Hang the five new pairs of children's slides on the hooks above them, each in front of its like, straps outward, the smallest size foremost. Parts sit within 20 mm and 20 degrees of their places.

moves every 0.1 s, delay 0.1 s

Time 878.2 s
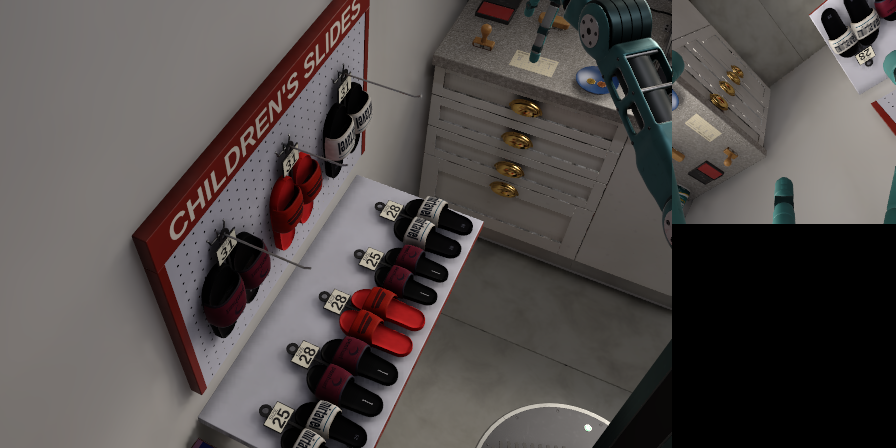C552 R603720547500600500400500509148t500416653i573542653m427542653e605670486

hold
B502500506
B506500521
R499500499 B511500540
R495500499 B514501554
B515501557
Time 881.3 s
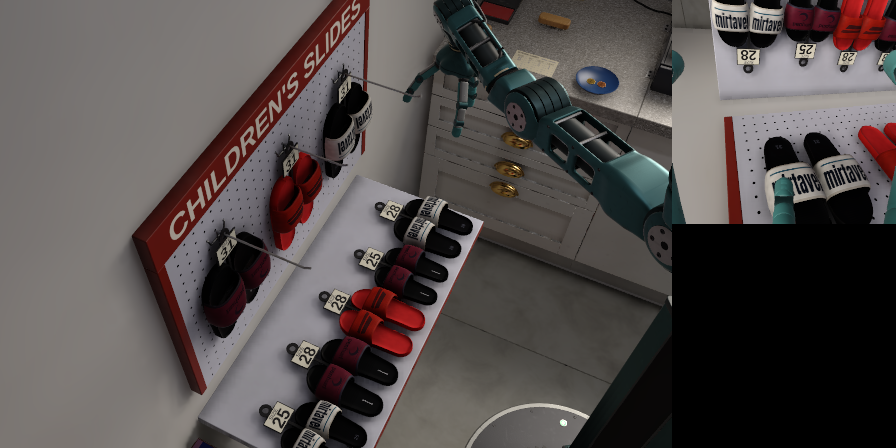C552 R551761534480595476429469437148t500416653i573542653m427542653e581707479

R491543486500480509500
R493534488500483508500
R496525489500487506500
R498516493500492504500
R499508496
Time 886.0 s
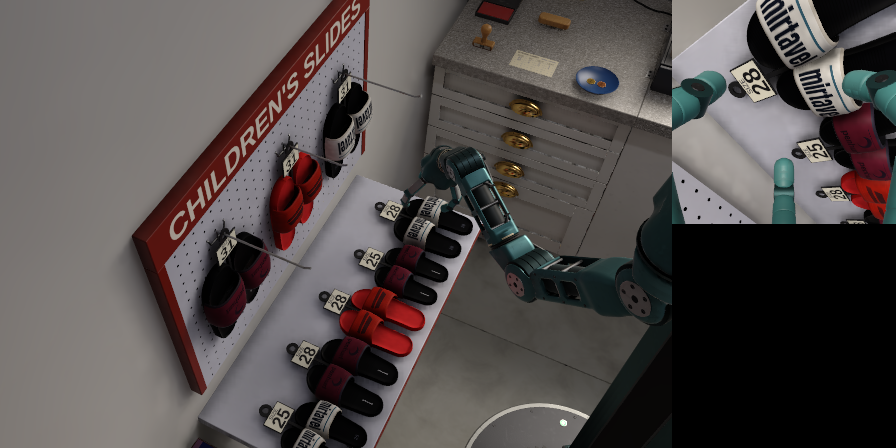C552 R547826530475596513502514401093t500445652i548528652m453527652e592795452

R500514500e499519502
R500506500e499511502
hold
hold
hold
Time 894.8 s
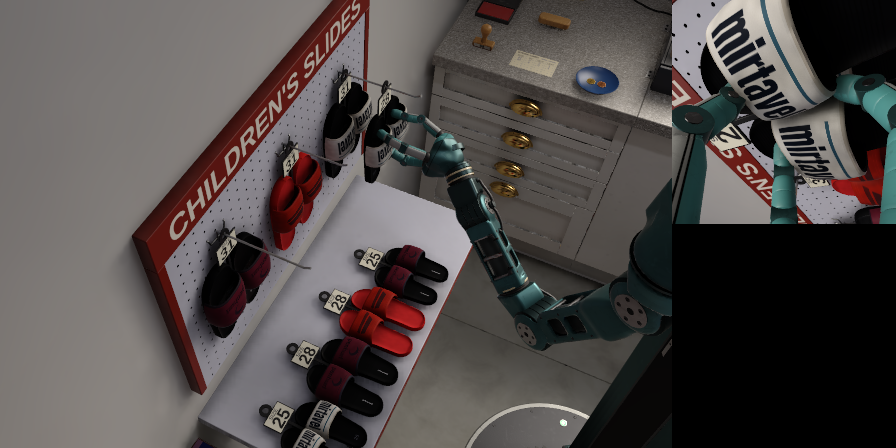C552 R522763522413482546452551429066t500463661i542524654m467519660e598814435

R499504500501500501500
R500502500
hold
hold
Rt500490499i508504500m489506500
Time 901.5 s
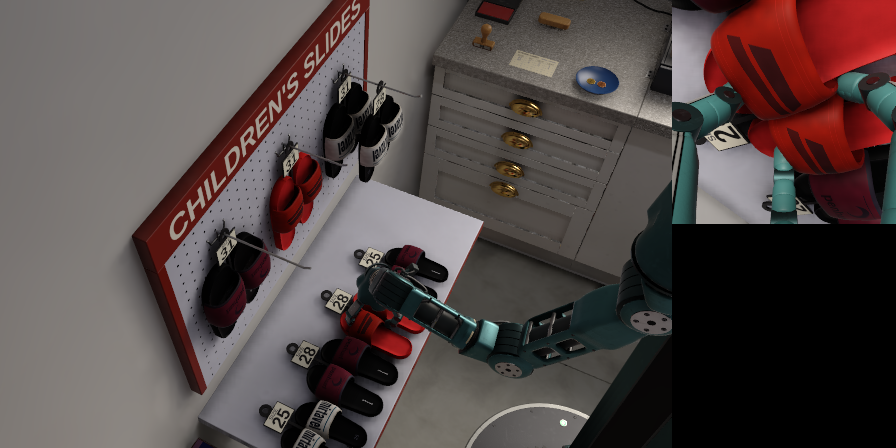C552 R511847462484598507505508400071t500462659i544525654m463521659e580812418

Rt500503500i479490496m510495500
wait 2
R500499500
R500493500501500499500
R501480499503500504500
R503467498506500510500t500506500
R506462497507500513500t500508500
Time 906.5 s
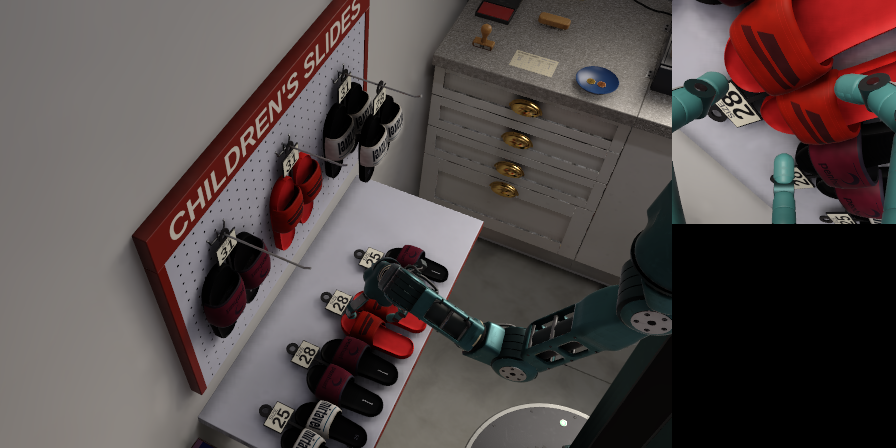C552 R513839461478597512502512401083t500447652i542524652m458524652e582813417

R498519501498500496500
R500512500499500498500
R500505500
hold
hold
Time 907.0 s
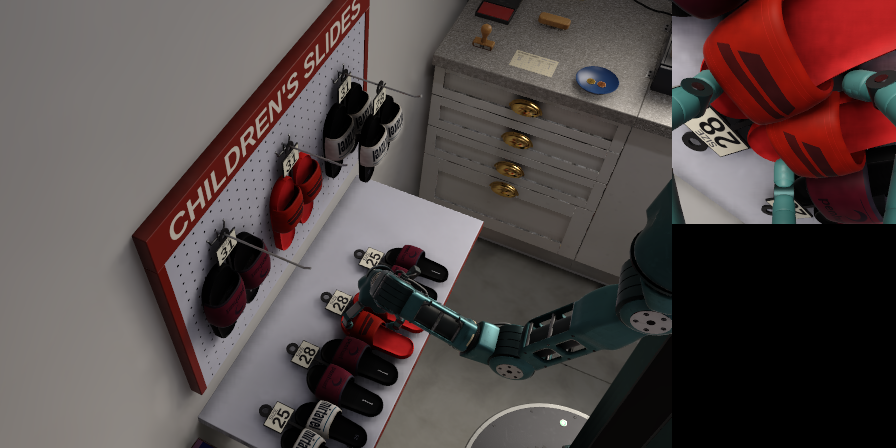C552 R512848461484598508503509400094t500444653i548528652m453527652e581812418

hold
Rt500522500i485491500m514492500
Rt500514504i493496504m507496504
Rt500506503i482489497m507496504
Rt500515498i482489497m508496503
Rt500522498i482490497m508496503
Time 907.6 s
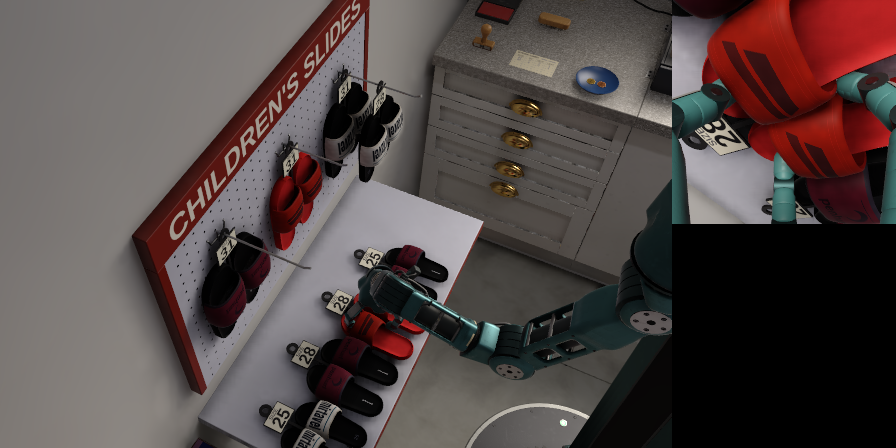C552 R512848461484598508503509400078t500455656i544525655m459524655e581812418

Rt500522498
R500502500500500499500t500514499m508495502
Rt500508499i479489496m511494501
Rt500506499i478489496m510495501
Rt500505499i477489496m509496500
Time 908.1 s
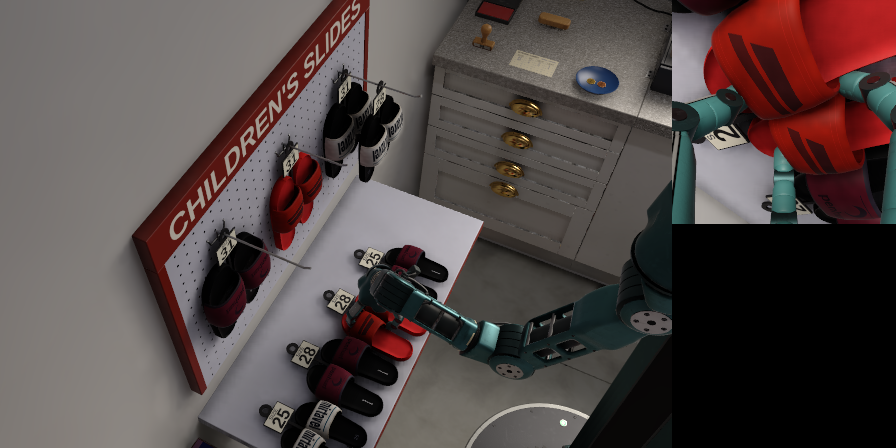C552 R512847461484598508503508400070t500465656i545526654m462522659e581812418

hold
hold
R501499500
R501493500501500499500
R502479499503500504500
R503466498506500509500m509495500
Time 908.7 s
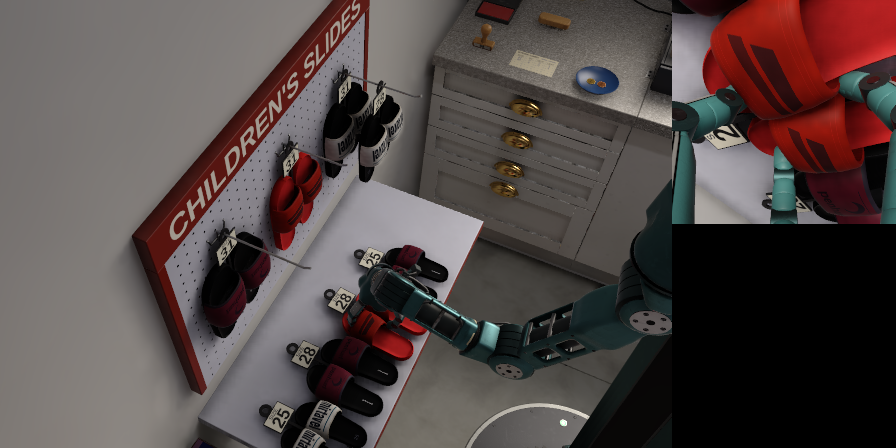C552 R512845461483598508503509400070t500465656i545526654m463521659e581812418

R505462497508500513500
R505466498508500514500
R504479499505500509500m509495500
hold
Rm510495500
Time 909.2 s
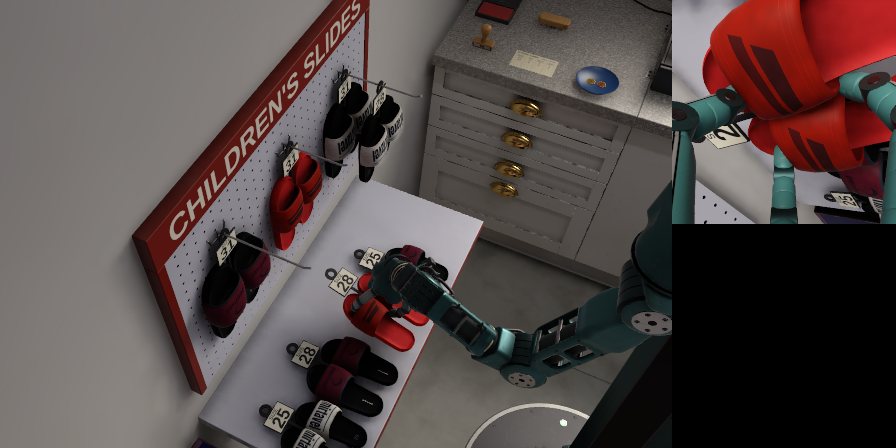C552 R514830460465592518500520402070t500465656i545526654m463521660e587816415

hold
R500499500
R501493500502500503500
R501487500504500507500
R501480499506500511500
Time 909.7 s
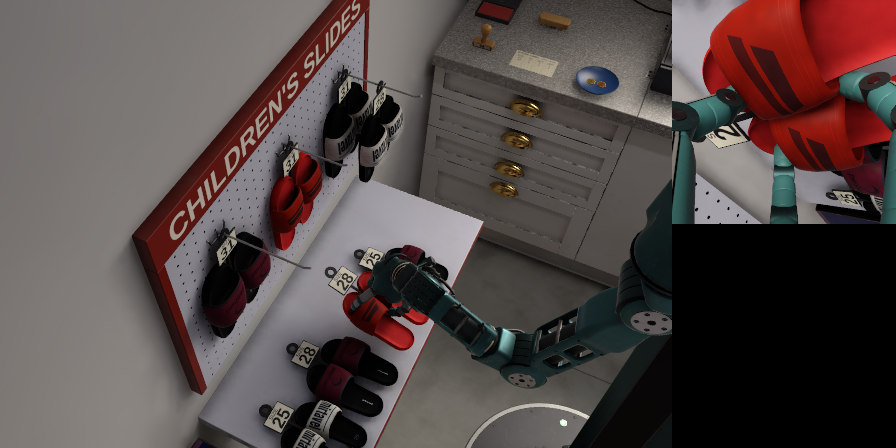C552 R514828461463591520500521402069t500465656i545526654m463521661e587816415

R502475499507499513500
R502470500508499516500
R503466500509499517500
R502463500509500517500
R502461500510500518500
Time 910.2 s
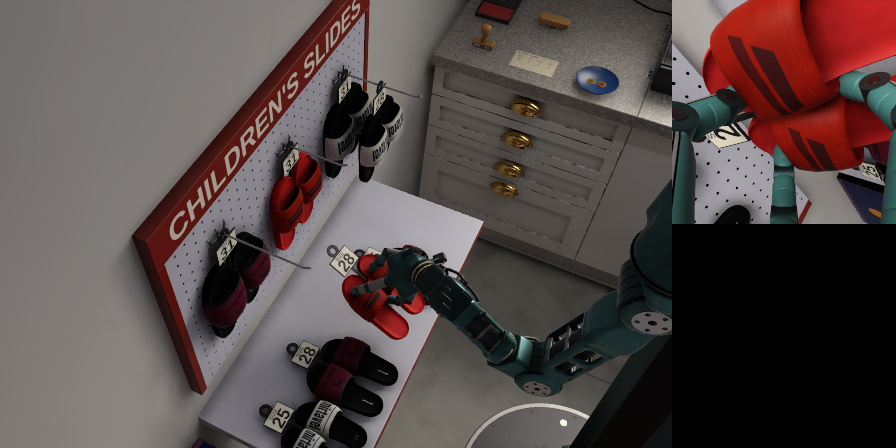C552 R514813461441575531493534406069t500465656i545526654m463521661e594819412

R502459501510500518500
R502458500510499518500
R502457500510499518500
R502458501510499518500
R502459501510499518500
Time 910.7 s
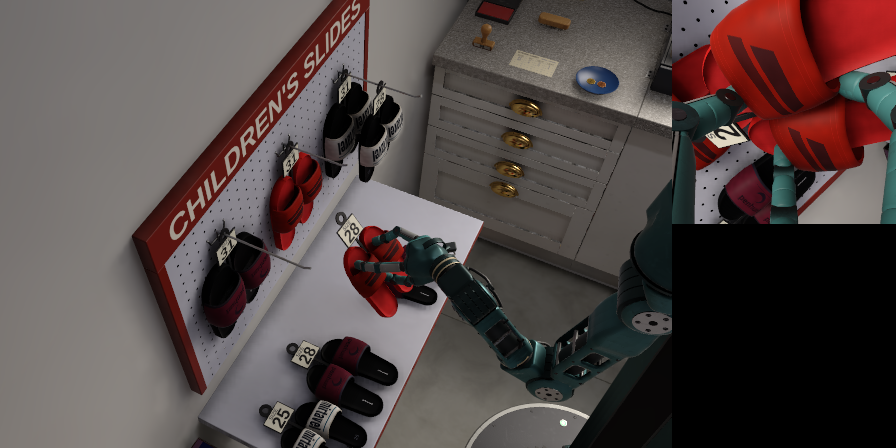C552 R514791461421546541481546413069t500465656i545526654m463521661e600821410

R502461501509500518500
R501463501509500518500
R501465501510500517500
R501469501509499516500
R501472500508499515500
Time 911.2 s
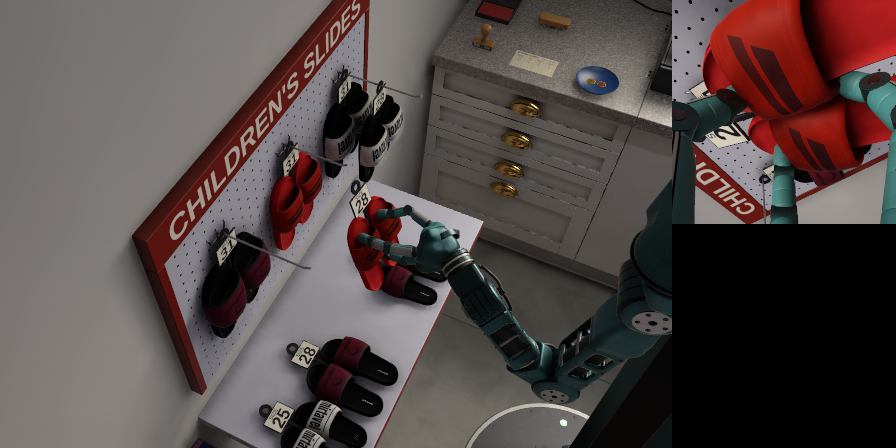C552 R515771462412513545467552421069t500465656i545526654m463521661e602821409

R501478500507500513500
R500483500506500510500
R500491500
R500496501501500502500
R500499500
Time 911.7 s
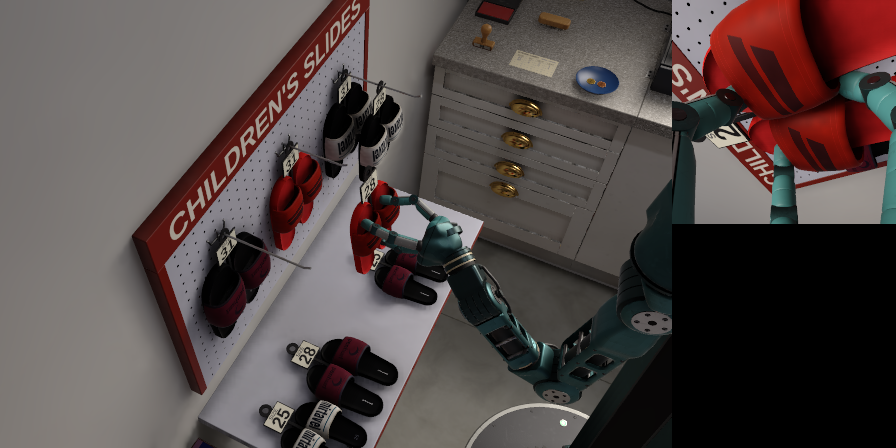C552 R515762462411494545459553426069t500465656i545526654m463521661e604822409

hold
R498500500500499501500
R489497505503497503500
R481495509505495505500
R481495509504496504500
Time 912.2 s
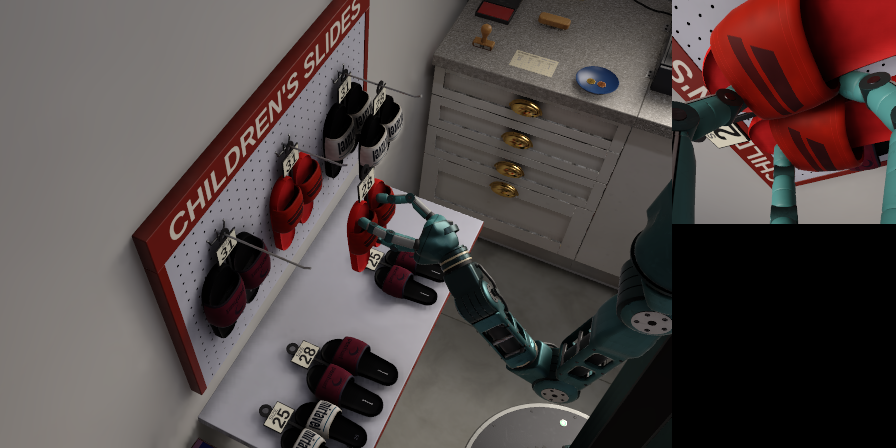C552 R512761463410490542459553426069t500465656i545526654m463521661e603821409

R486498506502498502500
R490499505
R491501505
R489503506
R486505507500500501500
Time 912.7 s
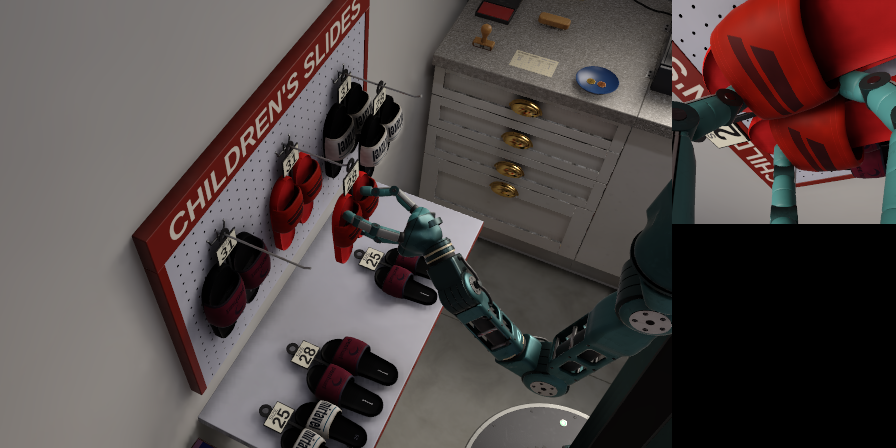C552 R505760466409486539460554426069t500465656i545526654m463521661e598820412

R478505511501500502500
R473505513502500503500
R479505510
R491506504501500502500
R499504501
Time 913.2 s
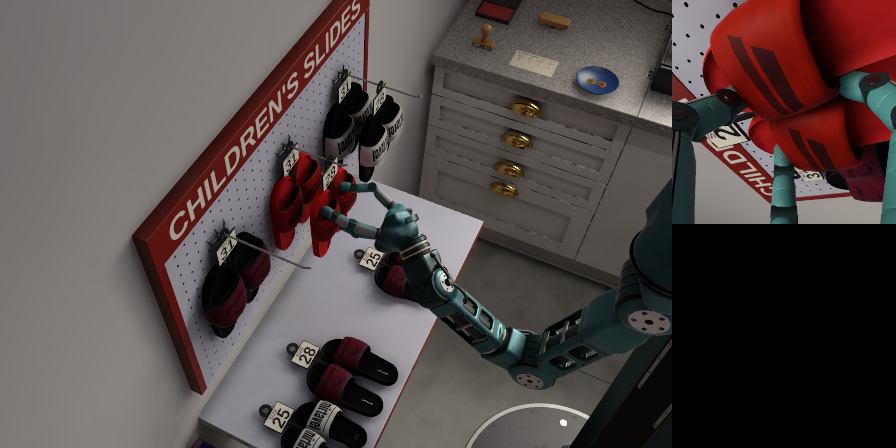C552 R495763471410482539458554427069t500465656i545526654m463521661e592818415

hold
hold
hold
Rt500488499i506503500m490506500
Rt500479499i517510498m486508498
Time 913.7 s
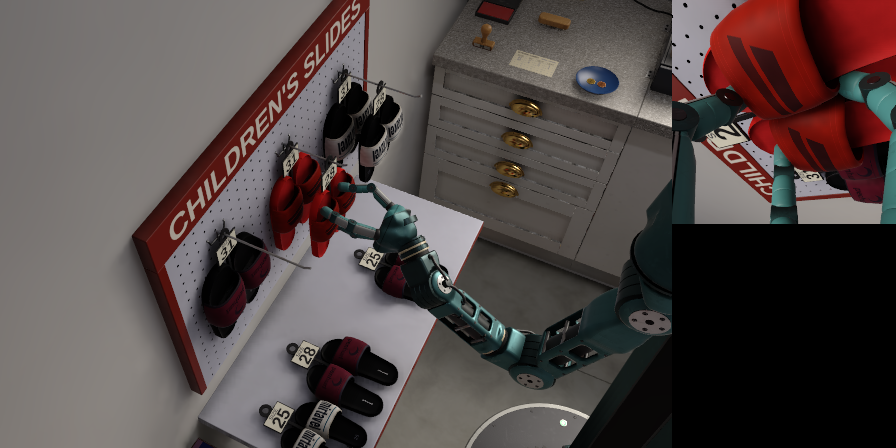C552 R495763472410481539457554428070t500465656i545526654m463521661e592818415

Rt500482498i519511497m492505497
Rt500481497i517510497m492504497
Rt500490497i502501499m492504496
Rt500497498i495497500m493504496
Rt500504499
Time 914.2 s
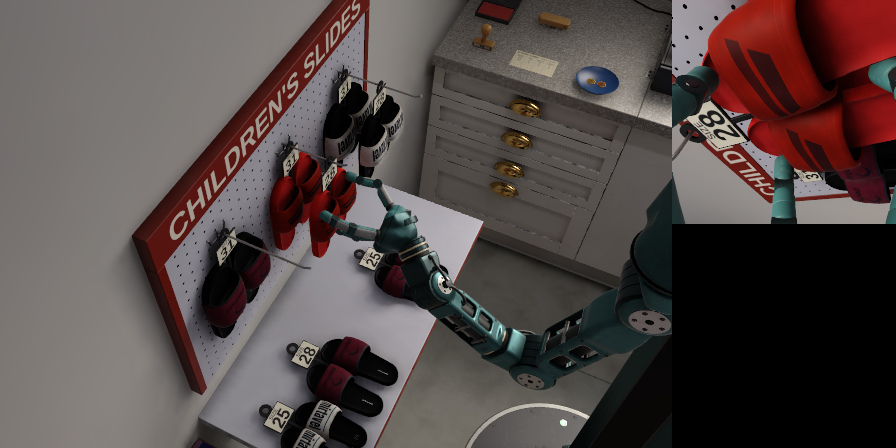C552 R495764472410481539457554428111t500439653i564537652m451528658e592818415

Ri495497500m500500497
Rt500503500i498499500m502499498
Rm504498498
hold
Rm502499499
R501500499
R505500497
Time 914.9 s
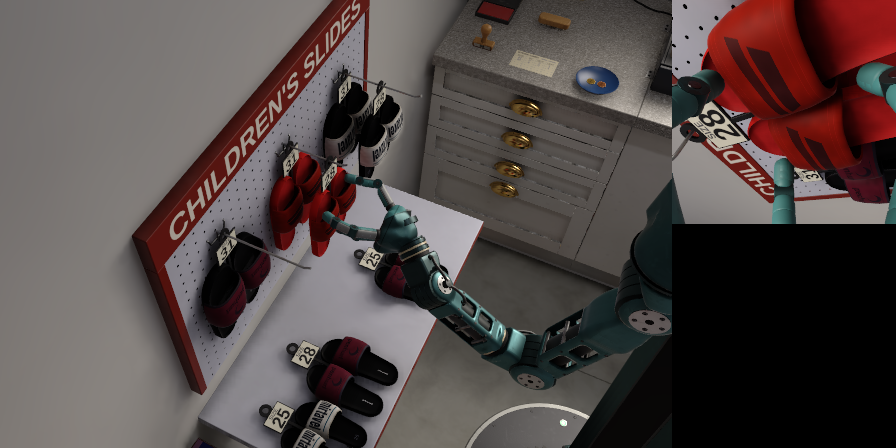C552 R495764472410481539457554428102t500444652i557533652m452528653e592818415

R511500494
R522500489
R531500484499500499500
R531505481498500496500
R525510480496500492500
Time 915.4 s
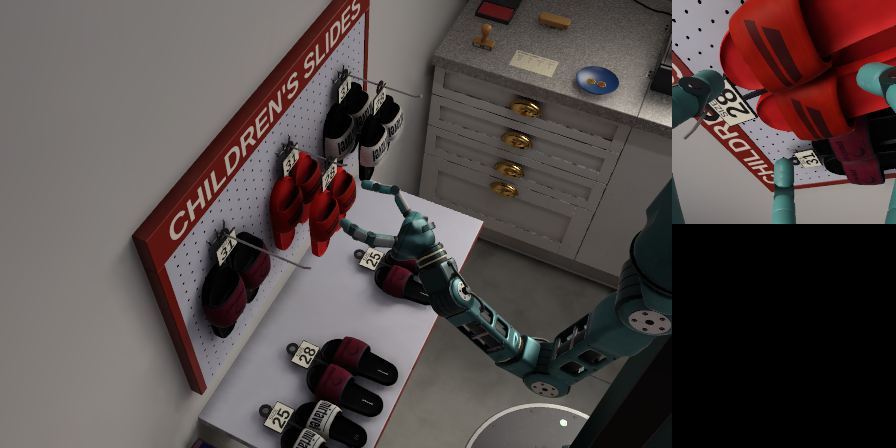C552 R505764466410483539458554427102t500444652i557533652m452528653e599820412

R517516480494501488500
R510520480492501485500
R505526479491501483500
R501530479491501481500
R498533479491501481500
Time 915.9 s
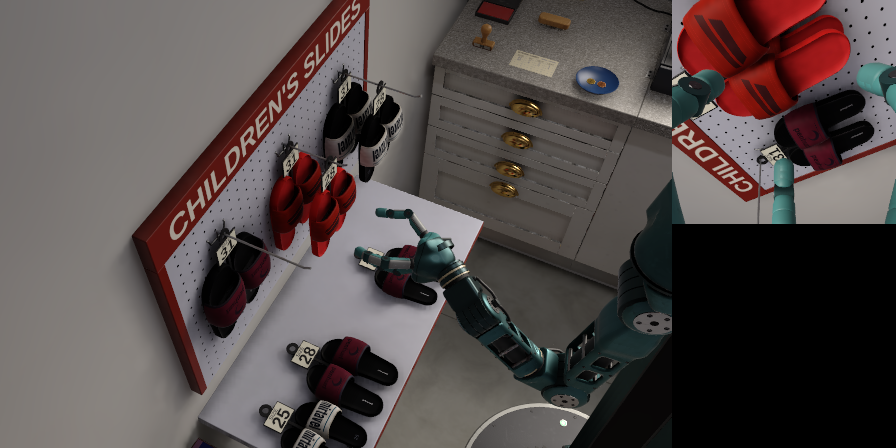C552 R512775456409510541470553421102t500444652i557533652m452528653e607822407

R494534479490501482500
R491536480490501482500
R488537480490501481500
R487538481491501481500
R486538481491501482500
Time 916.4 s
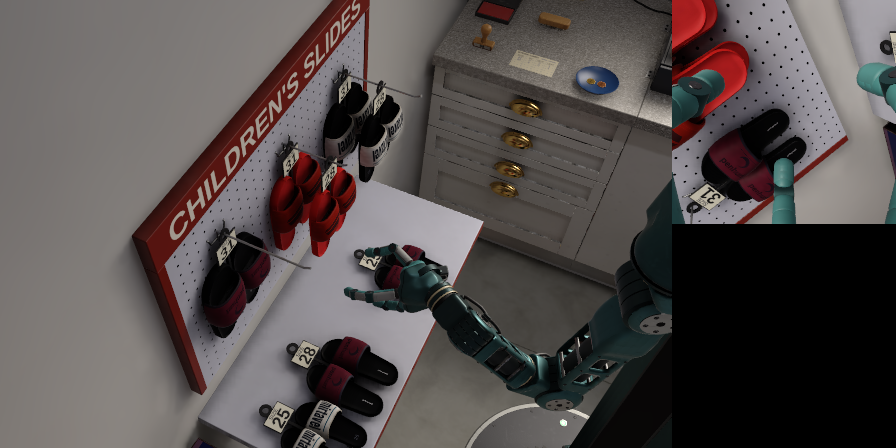C552 R508794445419545538484546413102t500444652i557533652m452528653e602821405

R485539481490501482500
R484538482490501481500
R483537483490501481500
R483536484491501482500
R484534486491501482500
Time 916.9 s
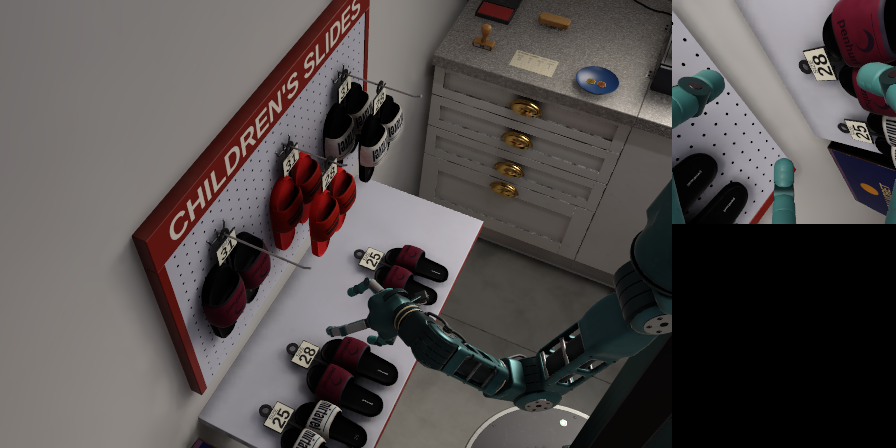C552 R501815436439574530496534406102t500444652i557533652m452528653e590818403

R485531488490501482500
R486527489490501483500
R487524490492501484500
R490519492494501487500
R493515494495501491500
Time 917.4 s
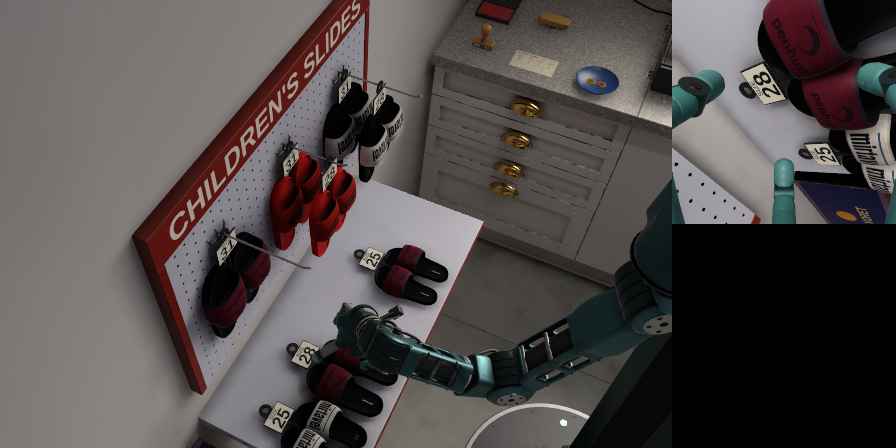C552 R494830430465592518502520402102t500444652i557533652m452528653e575810403

R496508497497500495500
hold
hold
hold
R502514499497500496500t500501500i495497500
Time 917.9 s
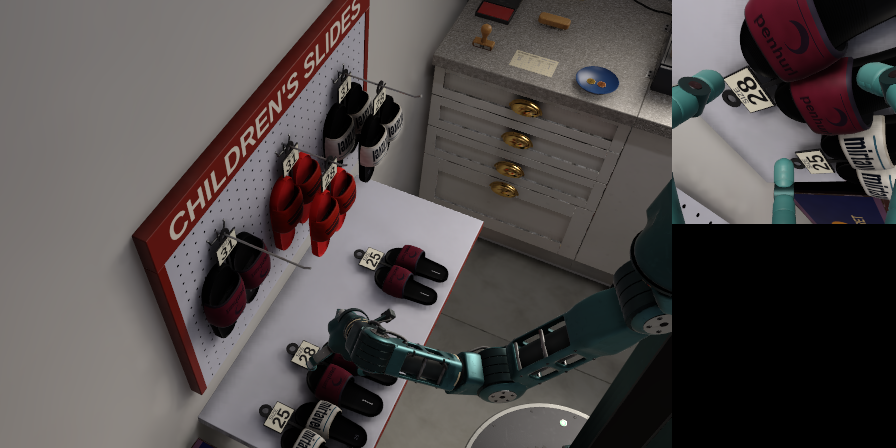C552 R493833428471595515503516401102t500444652i557533652m452528653e571807403

R503527498495500491500
R502532499495500490500i495497500
R500527500496500493500i495497500
R500520500498500496500t500498500i498499500m501499500
R499511500499500498500t500506500i490494500m511494499
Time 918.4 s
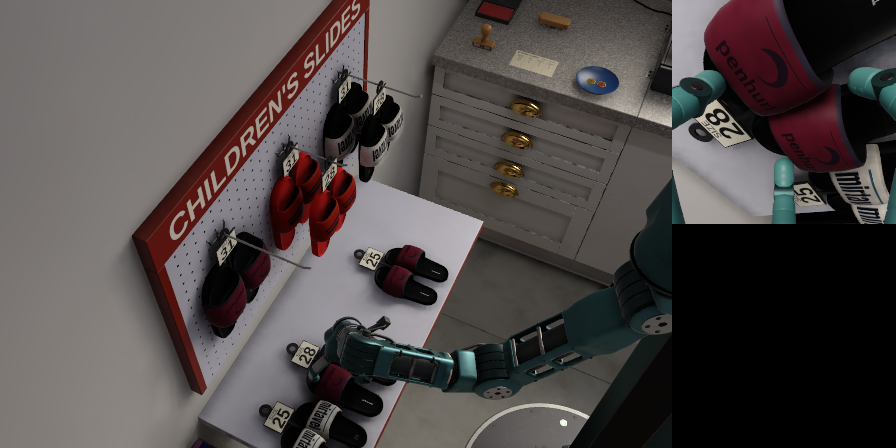C552 R494846428483598508504509400096t500444652i551529652m452528653e569806404

R499505500t500501500i498499500m500500499
Rt500507500i491495500m507496500
Rt500497500i502501500m495503500
hold
Ri503502500
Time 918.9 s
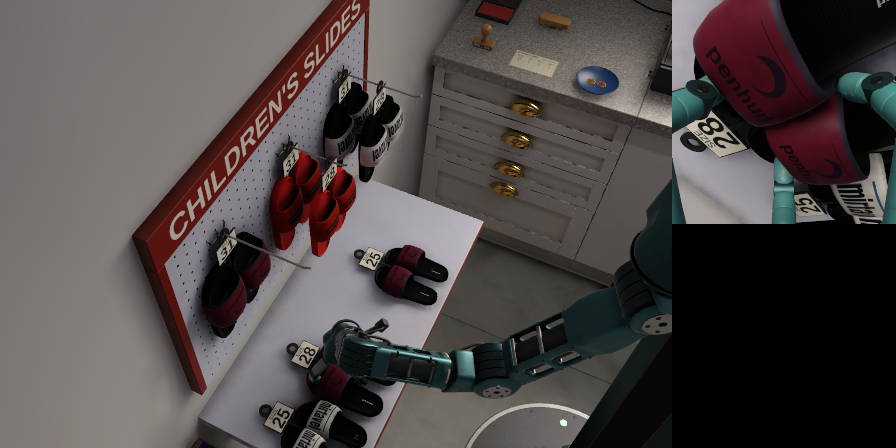C552 R494848428484598508504509400088t500447652i546526652m456525652e568806404

Rt500513500i489494500m512493500
Rt500518502i489494502m510495503
Rt500511505i485492500m507496504
Rt500510505i482489497m508496503
Rt500510504m508496503
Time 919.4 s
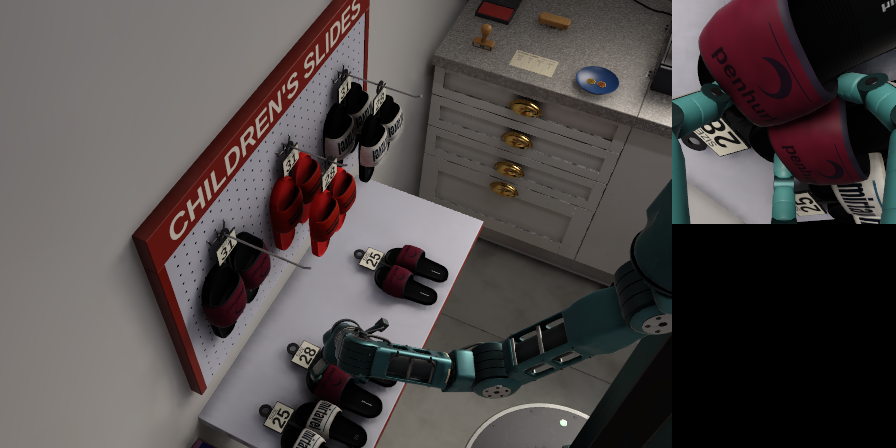C552 R494847428484598508505509400077t500455656i543525654m460523656e568805404

Rt500511503m508495503
Rt500516501m508495502
Rt500515500m511494501
hold
hold
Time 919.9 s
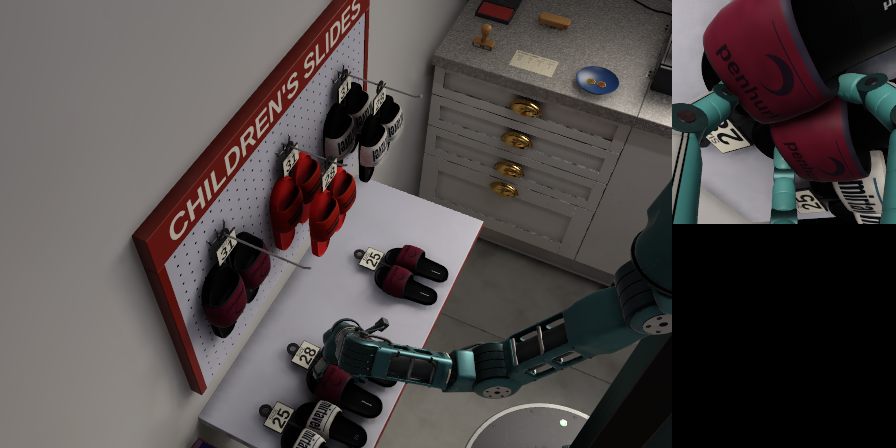C552 R493847428483598508504509401071t500459661i543525654m464521659e568806404

hold
R502503499
R502499499
R502493499500500499500
R503479499502500504500
R503466499505500510500
R505462498507500513500
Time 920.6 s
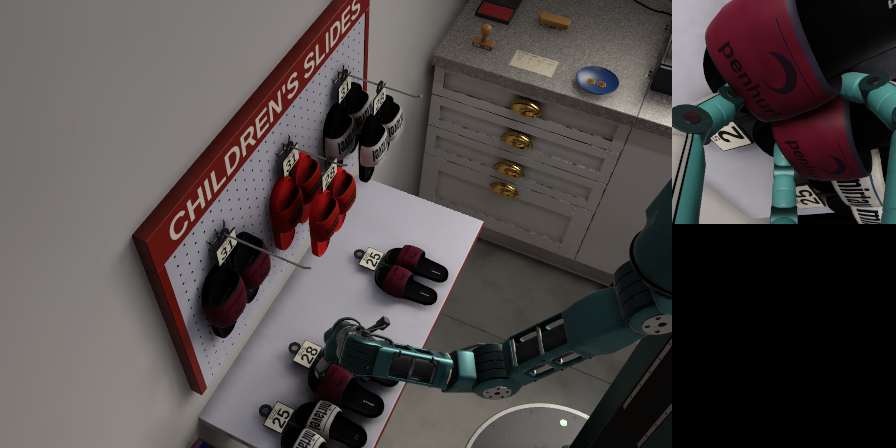C552 R494843428482598509504510401068t500462661i544526654m467519660e569806404

R505466497507500513500
R503479498504500509500
hold
hold
hold
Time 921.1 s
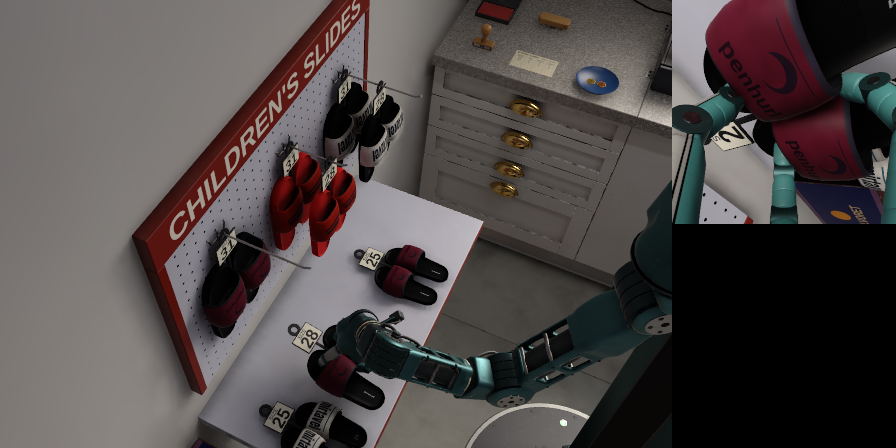C552 R495830427465592517502519402068t500463661i545526654m467519660e575810402

hold
hold
R501493497502500503500
R502486495504500507500
R503480493506500511500
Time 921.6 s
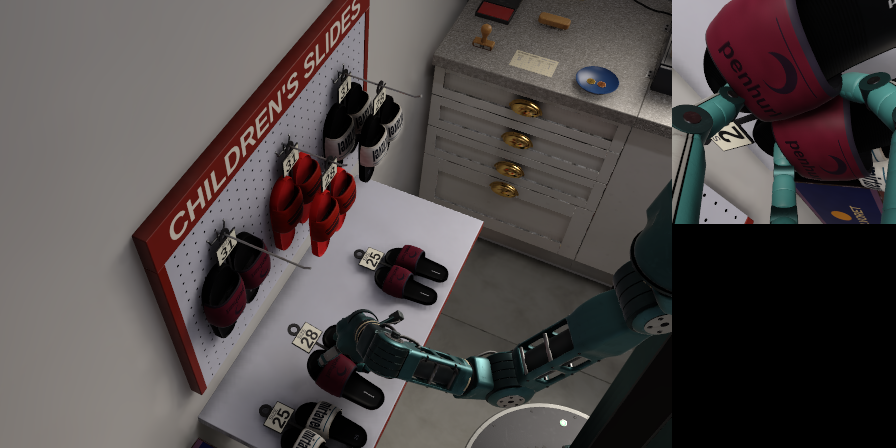C552 R495829427464591518502520402068t500463661i545526654m467519660e575810402

R504475491507500514500
R505470489508500516500
R505466488509500517500
R504463487510500517500
R504462486510500517500
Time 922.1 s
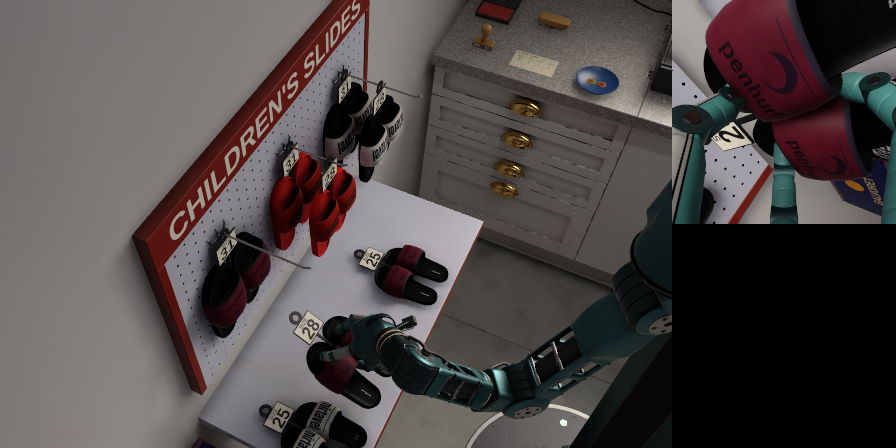C552 R496815422443577529495532405067t500463661i545526654m467519660e582814397

R504460486510499518500
R505459486510499518500
R504457486509500518500
R504458486509500518500
R503459486510500518500
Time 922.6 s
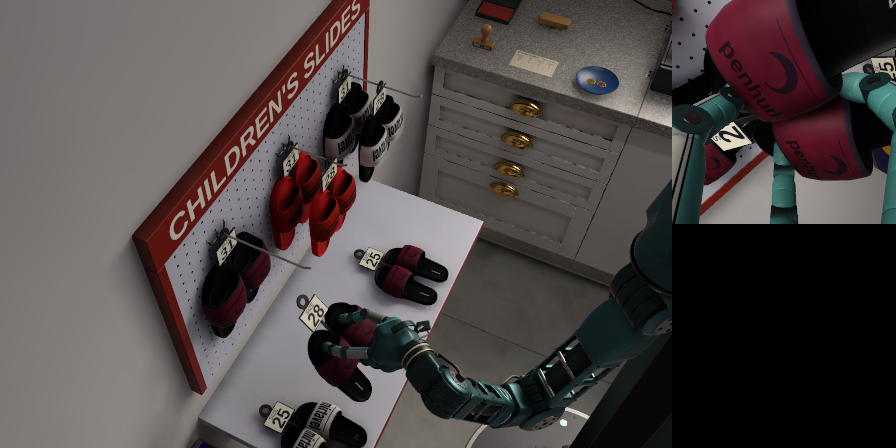C552 R498794416423549540483545412067t500463661i545526654m468519660e587816393

R504461487510500518500
R503462488509499518500
R503465489509499518500
R502468490509500517500
R501473491508500515500
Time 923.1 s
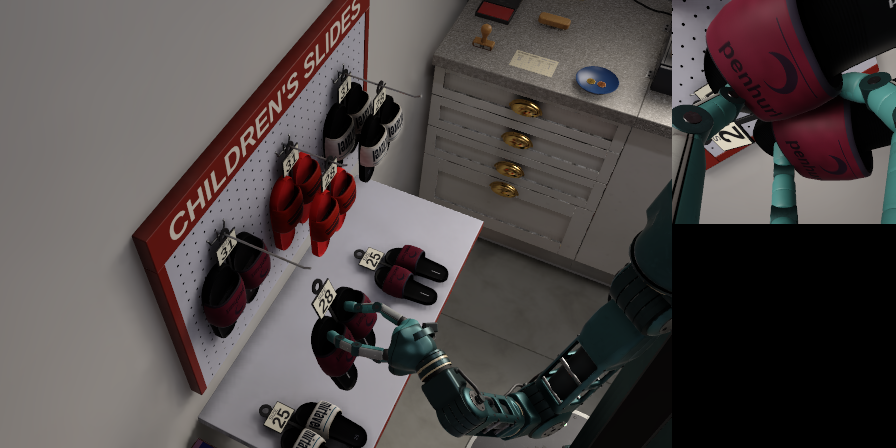C552 R499773409412516545469551420067t500463661i545526654m468519660e590817390

R500478493507500512500
R499483495505499509500
R499490498503499505500
R500496500501500502500
hold
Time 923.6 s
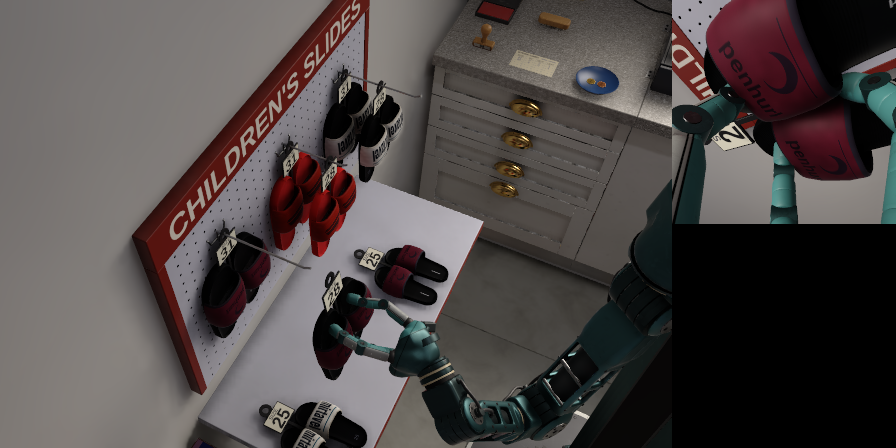C552 R499762406411494545459553425067t500463661i545526654m468519660e590816389

R500499500500500501500
hold
R500500500
R499500501
R490497505502500504500
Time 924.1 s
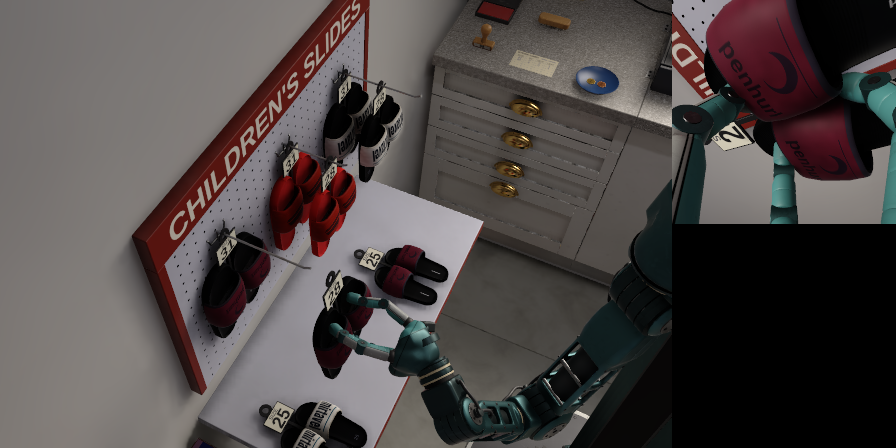C552 R499762406411493545458552426067t500463661i545526654m468519660e590816389

R481495509503501507500
R481496509502501506500
R486498506
R490499505
R491500505
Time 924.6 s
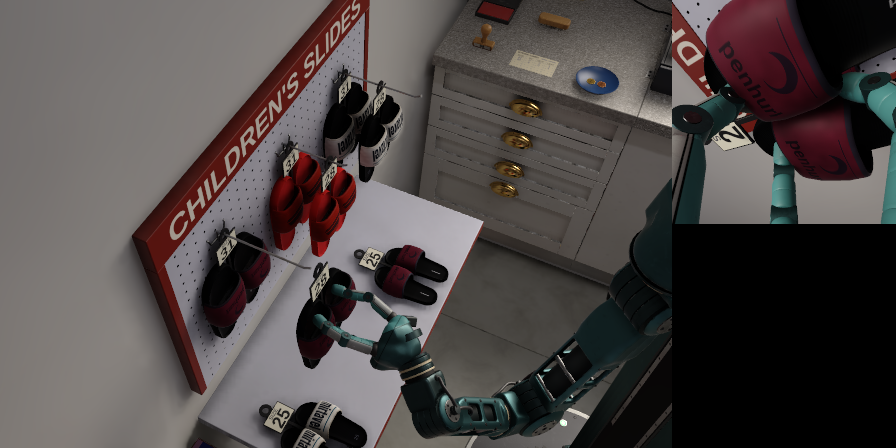C552 R492760409412485545454551427067t500463661i545526654m468519660e586815390

R489502506
R486505507500500501500
R480505510501500501500
R474504513501500501500
R469502516501500501500
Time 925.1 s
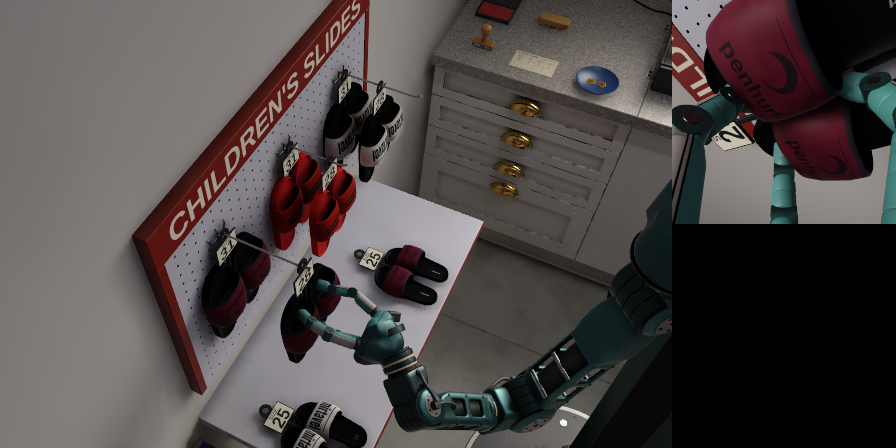C552 R484762413412484545453551428067t500463661i545526654m468519660e582813391

R468501517501500502500
R471500516
R476500512
R485503507500500501500
R494505503
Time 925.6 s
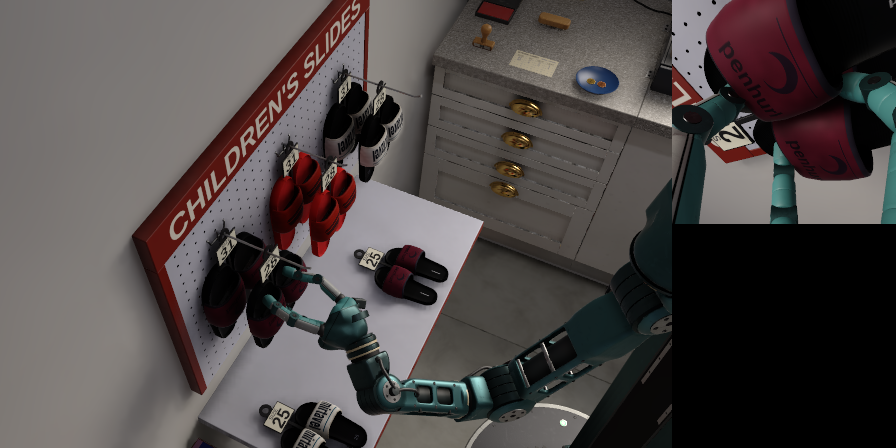C552 R470762421413482545452551428067t500463661i545526654m468519660e572808394

hold
hold
R500502500t500491499i508505500m489506500
Rt500482498i518511498m482511500
Rt500490496i519511498m488507499
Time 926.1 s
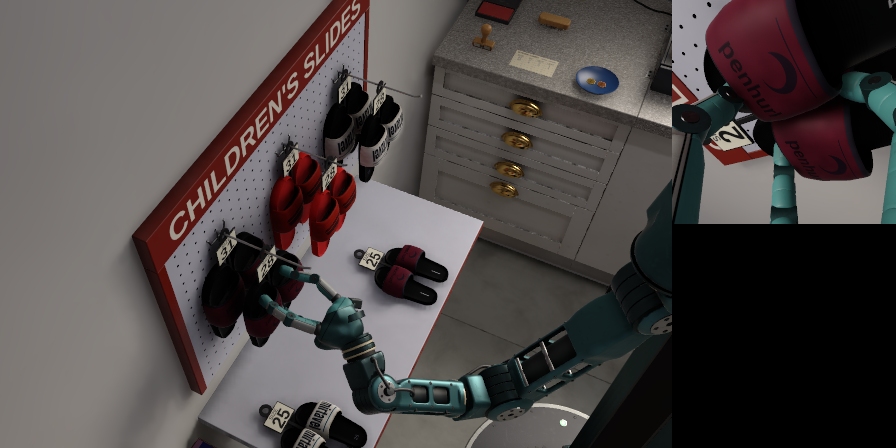C552 R469763421413481545452551429074t500459660i547527654m464521660e571807394

Rt500491495i518510496m491505497
Rt500491494i502501499m492504496
Rt500489495i495497500m493504496
Rt500495497i492496501m496503496
Rt500500499i495497501m499500497
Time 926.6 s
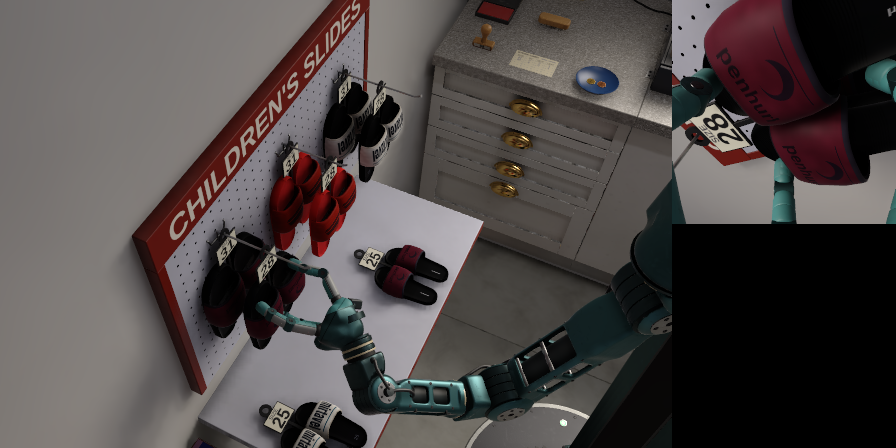C552 R469764421413481545452551429108t500441653i560535652m449529656e571807394

Rt500503500m502499498
Rm503498498
hold
hold
hold
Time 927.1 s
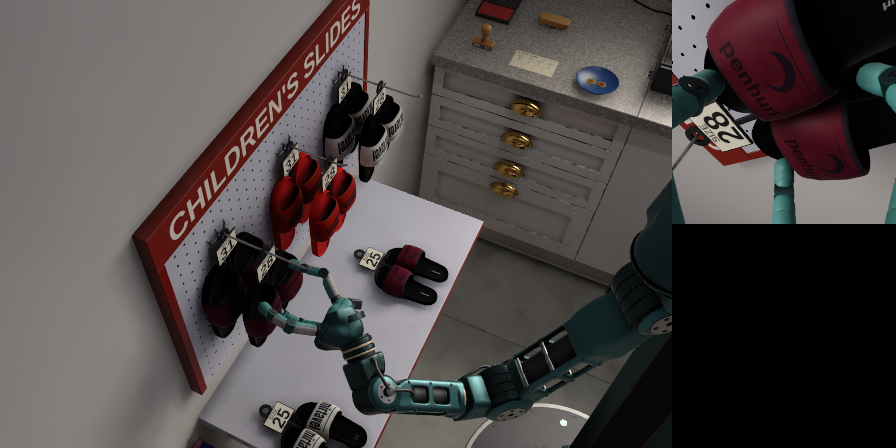C552 R469764421413481545452551429101t500444653i557533652m452528653e571807394

hold
hold
R505500498
R512500494
R523500488
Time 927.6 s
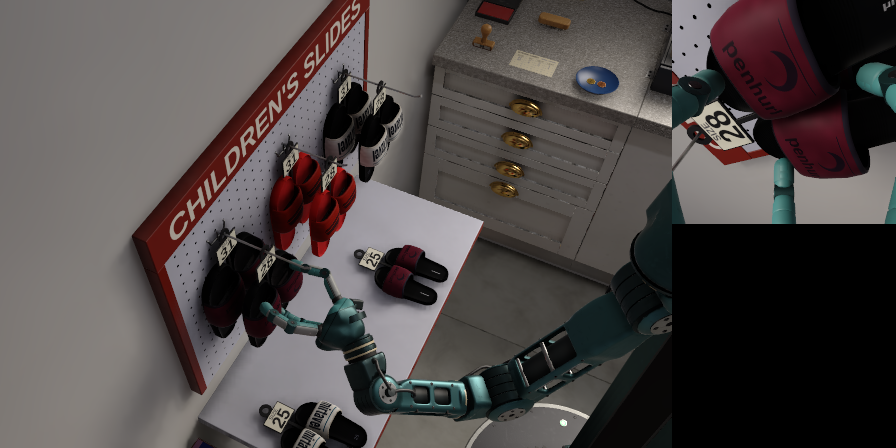C552 R470764421413481545452551428101t500444653i557533652m452528652e572807394

R531501484
R532505482498500496500
R527510483496500491500
R520516484493500487500
R515521485492500485500
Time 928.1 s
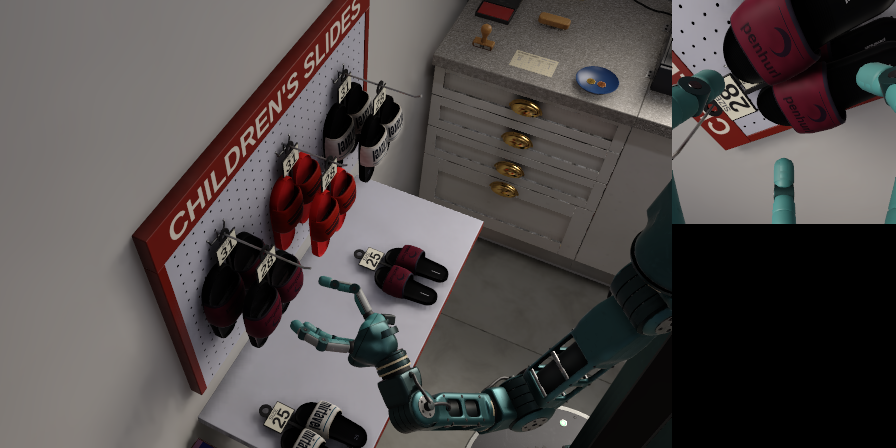C552 R483766413412487545455551427101t500444653i557533652m452528652e582813391

R510525485491500483500
R507529485491500482500
R503532486490500482500
R501535487490500482500
R498536488490500482500
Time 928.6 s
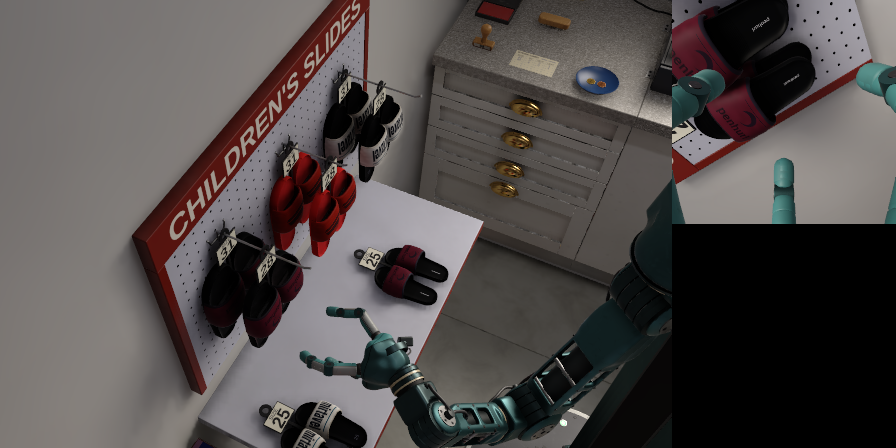C552 R488782405414524544472550418101t500444653i557533652m452528652e584813388

R496537488491500481500
R494538489491500481500
R493539490490500482500
R492539491490500482500
R491538491490500482500
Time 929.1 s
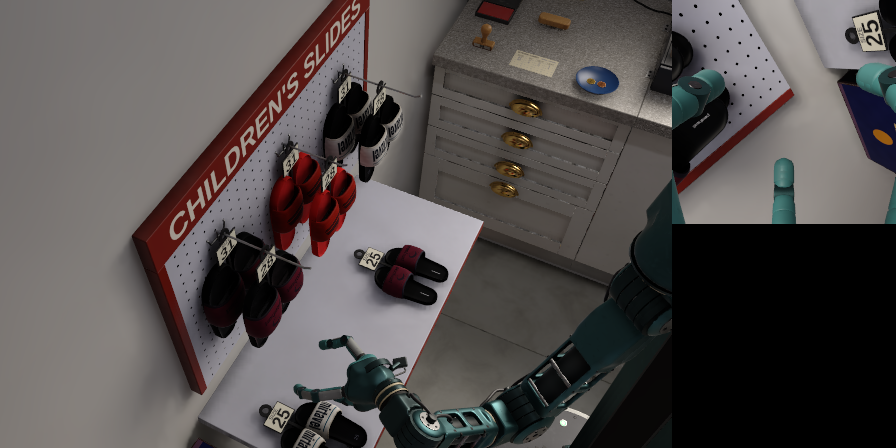C552 R486803399427557538486542410101t500444653i557533652m452528652e579810385

R491537492490500481500
R490536492490500481500
R490534493490500482500
R490531494491500482500
R491528495491500483500
